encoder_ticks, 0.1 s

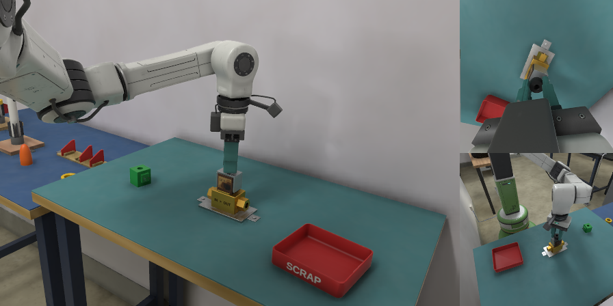R joints -48 61 72 81 -58 -101 -153, 859 55 112, 0 0 -100, 79 61 0, 26. Torso joints 516. Camera 183 -419 460, 76 54 -36, 59 -81 5
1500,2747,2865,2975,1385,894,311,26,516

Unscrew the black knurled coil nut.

1500,2747,2865,2974,1385,894,312,41,516
